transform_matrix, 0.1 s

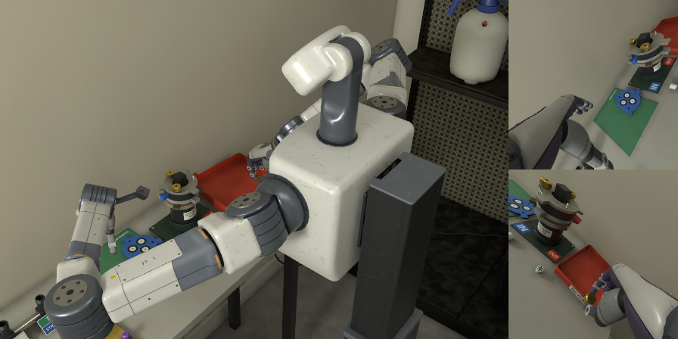R 447 -241 100, 0 1 -100, 99 13 0, 9, tips 15 31 124, 15 64 125, 7 45 63, -10 43 56, -22 42 51. L 520 262 191, 0 0 -100, -91 41 0, 96, tips 15 12 123, 21 -106 124, 4 -106 125, -13 -107 122, -28 -104 102. Base. Camera -473 859 1227, 52 -60 -61, -76 -65 -1
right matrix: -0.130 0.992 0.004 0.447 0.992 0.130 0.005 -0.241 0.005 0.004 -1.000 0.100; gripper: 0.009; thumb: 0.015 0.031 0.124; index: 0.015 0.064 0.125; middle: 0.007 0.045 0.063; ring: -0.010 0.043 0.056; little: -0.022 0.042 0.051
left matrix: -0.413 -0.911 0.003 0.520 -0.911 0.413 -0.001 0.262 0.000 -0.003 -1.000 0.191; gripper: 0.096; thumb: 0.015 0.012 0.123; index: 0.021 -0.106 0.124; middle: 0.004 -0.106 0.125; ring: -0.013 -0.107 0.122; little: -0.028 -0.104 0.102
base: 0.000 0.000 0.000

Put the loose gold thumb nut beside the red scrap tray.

right matrix: -0.156 0.988 0.003 0.426 0.988 0.156 0.005 -0.278 0.005 0.004 -1.000 0.073; gripper: 0.000; thumb: 0.017 0.046 0.119; index: 0.018 0.049 0.120; middle: 0.007 0.045 0.062; ring: -0.010 0.043 0.055; little: -0.021 0.042 0.051
left matrix: -0.413 -0.911 0.002 0.520 -0.911 0.413 -0.001 0.262 0.000 -0.002 -1.000 0.190
